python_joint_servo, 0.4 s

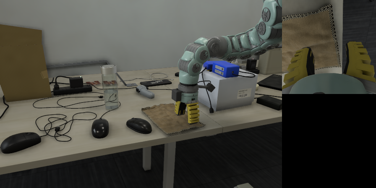R joints -66 -2 27 29 54 -33 1, 396 190 50, -1 0 -100, -99 11 1, 58. Torso joints 666. Camera -242 732 437, 82 -46 -35, -49 -87 0
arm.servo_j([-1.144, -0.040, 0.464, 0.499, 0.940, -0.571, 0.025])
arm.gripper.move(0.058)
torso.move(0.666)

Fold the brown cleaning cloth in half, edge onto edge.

arm.servo_j([-1.300, -0.044, 0.426, 0.456, 0.861, -0.536, -0.006])
arm.gripper.move(0.036)
